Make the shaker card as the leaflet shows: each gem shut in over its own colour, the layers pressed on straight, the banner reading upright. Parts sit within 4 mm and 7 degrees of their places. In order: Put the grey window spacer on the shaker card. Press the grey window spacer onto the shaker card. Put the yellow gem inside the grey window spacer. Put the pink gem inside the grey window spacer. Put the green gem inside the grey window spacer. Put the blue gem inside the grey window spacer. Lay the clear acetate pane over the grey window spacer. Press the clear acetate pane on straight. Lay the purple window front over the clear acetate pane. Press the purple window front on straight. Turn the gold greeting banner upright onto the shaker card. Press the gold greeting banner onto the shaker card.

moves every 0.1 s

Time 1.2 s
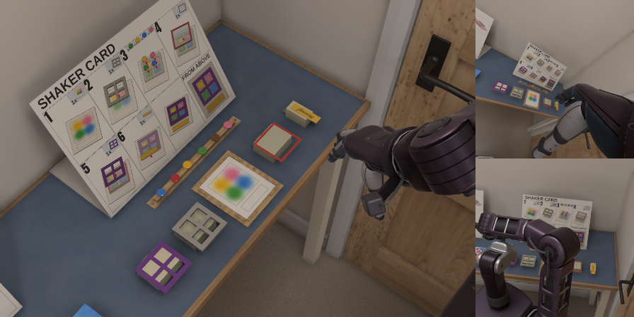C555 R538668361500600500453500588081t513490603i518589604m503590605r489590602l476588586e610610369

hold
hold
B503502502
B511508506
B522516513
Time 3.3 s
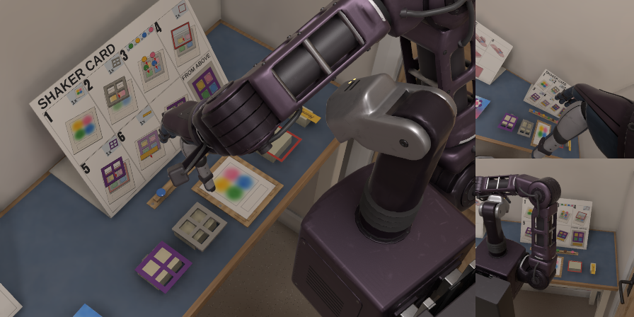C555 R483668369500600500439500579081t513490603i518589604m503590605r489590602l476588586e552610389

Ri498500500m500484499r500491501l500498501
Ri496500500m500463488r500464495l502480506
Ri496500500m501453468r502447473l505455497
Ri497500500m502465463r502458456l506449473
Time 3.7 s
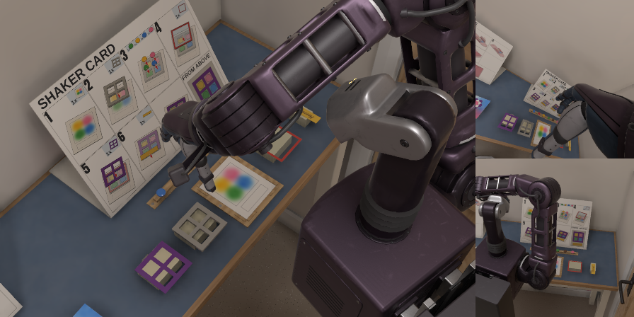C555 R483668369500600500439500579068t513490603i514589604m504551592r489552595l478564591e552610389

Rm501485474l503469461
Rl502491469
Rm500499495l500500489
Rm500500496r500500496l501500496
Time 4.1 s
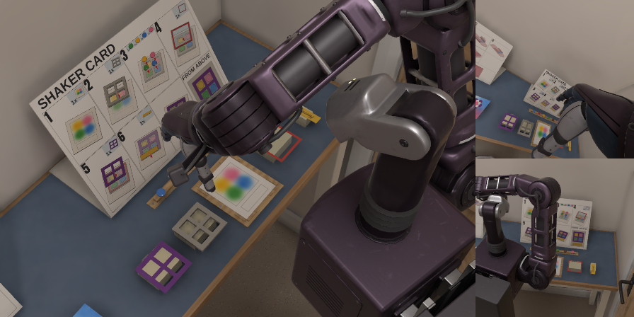C555 R483668369500600500439500579060t513489603i513589604m505536565r491533559l482533552e552610389

R500502501498501500500r500500498
R500505502496502499500r500500498
R500512505492505499500r500500499l500500499
R500518507487508498500
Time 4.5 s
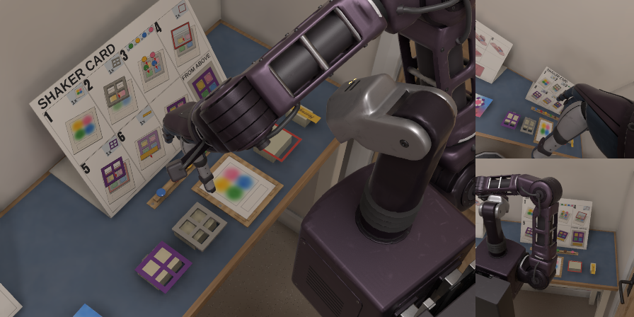C555 R483670370501600494442505581061t513489603i513589604m505536563r491533557l482533551e552611392

R501526510480513497500
R503533512474518496500
R503536512471522496500e495516537
R503535511471524495500e496518535
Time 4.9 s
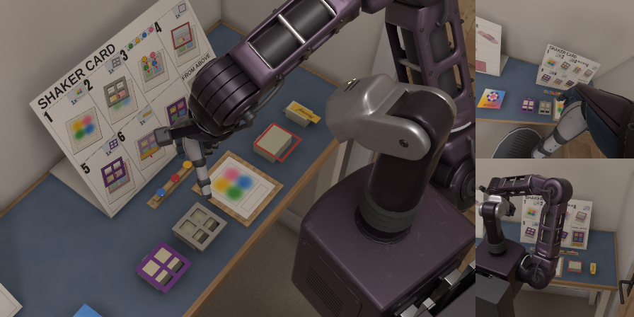C555 R484682374500592461463536585061t513489603i513589604m505536563r491533556l482533550e549616405

R502533509472526494500
R501532508473528492500
R498532510474530490500
R495531512476531489500
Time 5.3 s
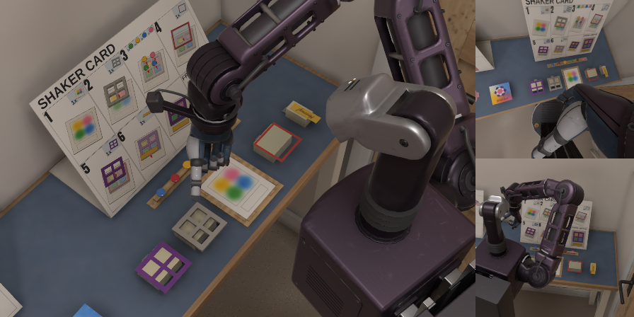C555 R484695377487571431501570572061t513489603i513589604m505536563r491533556l482533550e546625419

R492530514477530487500e491528527
R490528517478528484500e490531526
R491529518477527485500e494536528
R495531516475528488500
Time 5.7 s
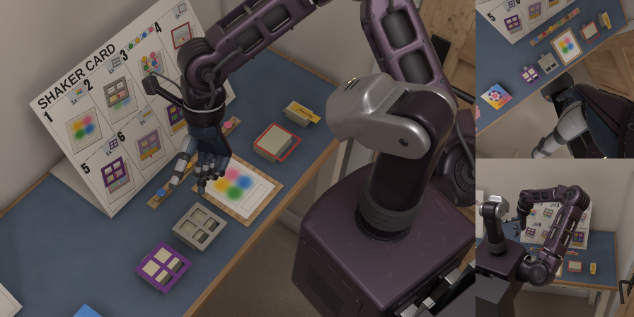C555 R480707383469551420541583537061t513489603i513589604m505536563r491533556l482533550e543639431

R498531512475529491500
R500531507475530493500
R499530503476532493500
R498529501477533492500
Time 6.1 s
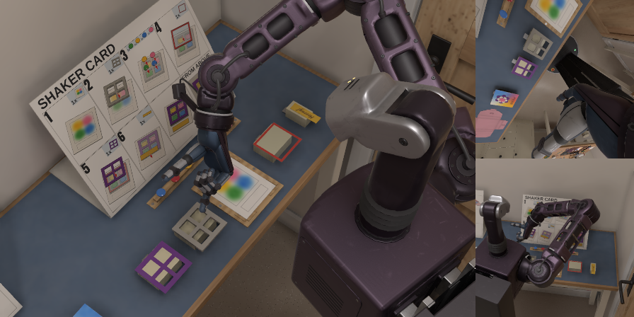C555 R478719387439528426556581485061t513489603i513589604m505536563r491533556l482533550e547656443

R496528501478533492500
R495527501480533491500
R496527502481533489500
R496528503481533488500
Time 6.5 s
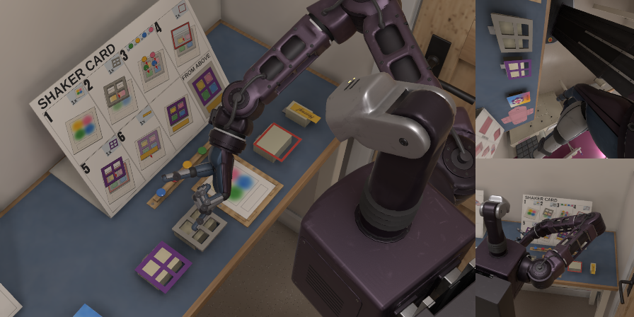C555 R475730389413520455547562437061t513489603i513589604m505536563r491533556l482533550e553671449

R497528504482533487500
R498528505484532486500
R499528506485531484500
R499528506485531483500
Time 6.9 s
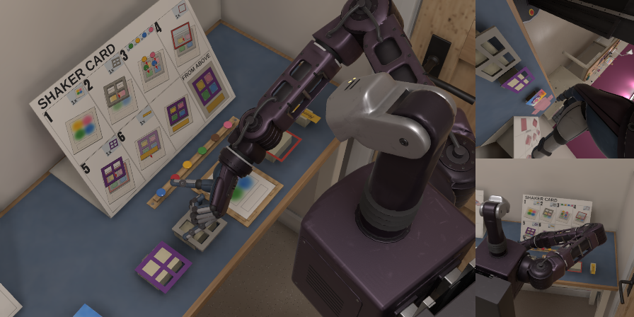C555 R474742393406532491521536409061t513489603i513589604m505536563r491533556l482533550e555683450

R500528507485531482500
R501527507486529482500
R503526507487528480500
R503525507487528478500e491509497
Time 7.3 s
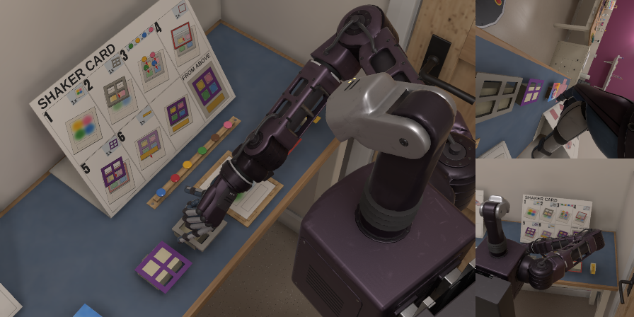C555 R475754397420557520487515402061t513489603i513589604m505536563r491533556l482533550e554691450

R503522507486528477500
R503518506485525478500
R502512506484522480500
R501508506484520481500
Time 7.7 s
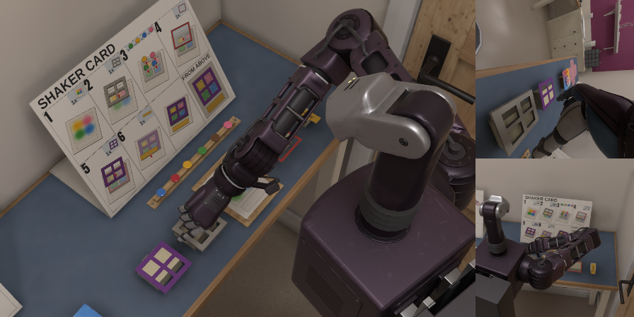C555 R477763401452583528455504411061t513489603i513589604m505536563r491533556l482533550e550691448

R501504505486515485500
R500501503489510490500
R500500503493506494500
R500499502495504496500
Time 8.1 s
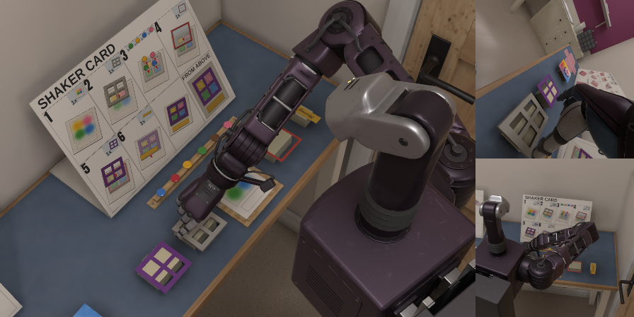C555 R478765403471594520441499419061t513489603i513589604m505536563r491533556l482533550e546686448

hold
hold
R499500499500500500500
hold
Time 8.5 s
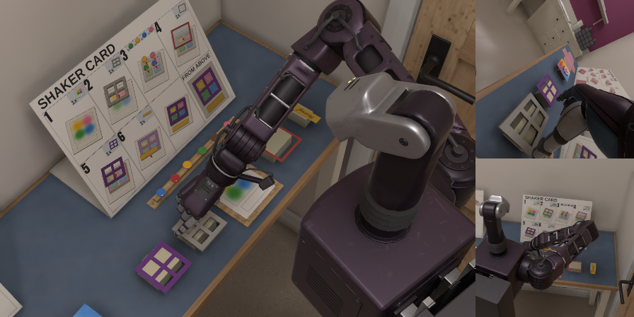C555 R478765403473595518440498420061t513489603i513589604m505536563r491533556l482533550e546684447

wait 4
R500500498
R501500497
hold
hold
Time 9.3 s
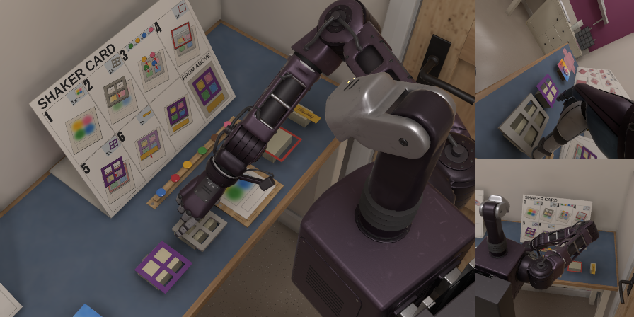C555 R479765403473595518440498420061t513489603i513589604m505536563r491533556l482533550e546685448

R500501499
R502508499
R504516500
R505520500
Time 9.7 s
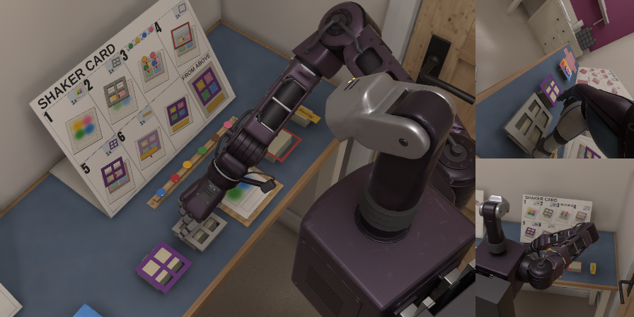C555 R479768403473595518440498420061t513489603i513589604m505536563r491533556l482533550e547688448

R504521500
R502518500
R501514499
R500508499
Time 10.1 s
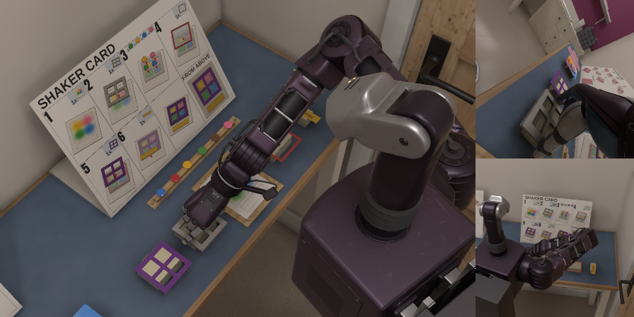C555 R481775403473595518440498420061t513489603i513589604m505536563r491533556l482533550e548695447

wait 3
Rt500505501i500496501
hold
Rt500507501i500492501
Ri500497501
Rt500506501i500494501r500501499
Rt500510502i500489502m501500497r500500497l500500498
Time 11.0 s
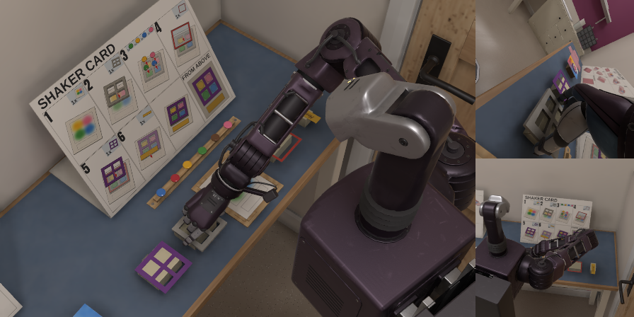C555 R481776403473595518440498420053t513495604i513585605m505536563r491533556l482533550e548695447

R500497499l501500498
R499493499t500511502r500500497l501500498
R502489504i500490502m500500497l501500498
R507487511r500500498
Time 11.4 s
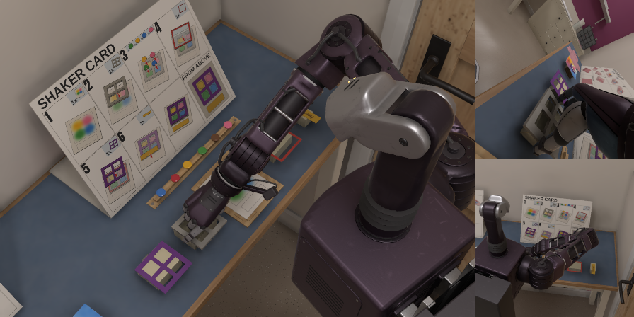C555 R481774404473595518440498420053t513495604i513584605m506537559r492534553l483533548e548693448

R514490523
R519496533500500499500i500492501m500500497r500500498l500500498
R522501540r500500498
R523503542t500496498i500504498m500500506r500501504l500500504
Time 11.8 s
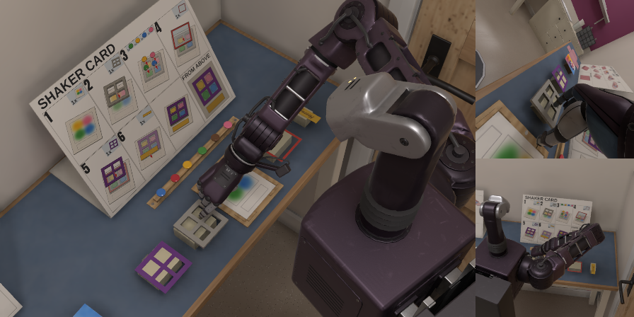C555 R488771417474595518440498420037t513505606i513573607m506537555r492533551l482533545e553683450

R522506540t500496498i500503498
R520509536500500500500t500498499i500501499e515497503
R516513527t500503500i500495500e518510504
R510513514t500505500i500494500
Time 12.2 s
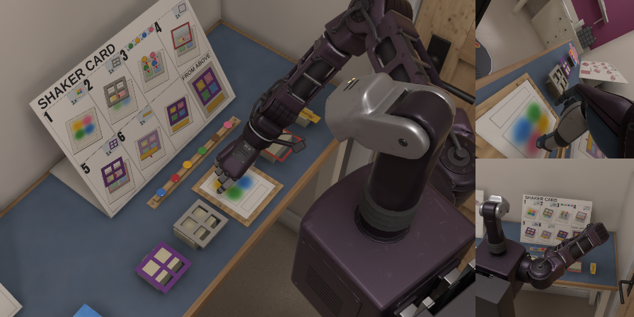C555 R496775432473595518440498420040t513503605i513574605m506537563r492534555l482533550e559680451

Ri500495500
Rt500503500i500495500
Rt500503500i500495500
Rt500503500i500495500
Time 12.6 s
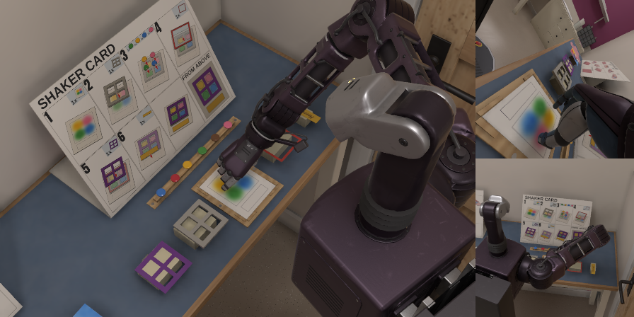C555 R497777433474595518440498420032t513508605i513567605m506537563r492534555l482533550e559682451

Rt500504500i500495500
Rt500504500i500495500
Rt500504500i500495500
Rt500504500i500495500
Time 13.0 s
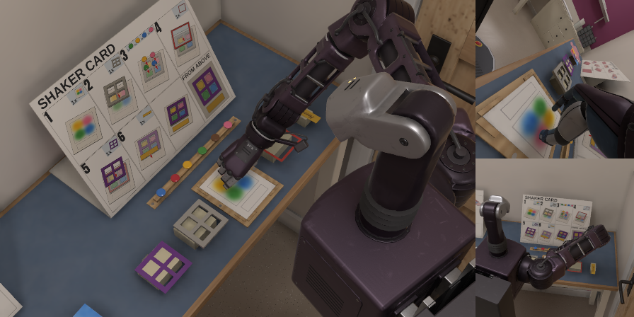C555 R497777433474595518440498420024t513512605i513561605m506537563r492534555l482533550e559682451

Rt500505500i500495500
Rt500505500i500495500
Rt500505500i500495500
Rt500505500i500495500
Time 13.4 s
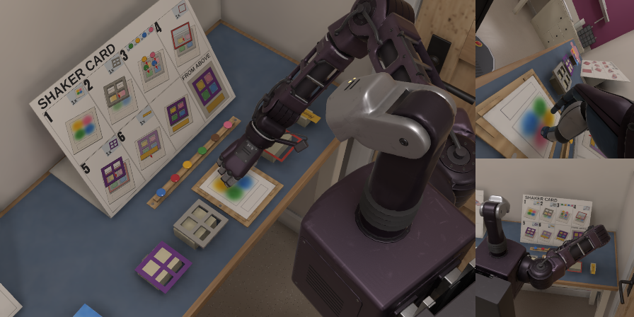C555 R497777433473595518440498420016t513518605i513555605m506537563r492534555l482533550e559682451

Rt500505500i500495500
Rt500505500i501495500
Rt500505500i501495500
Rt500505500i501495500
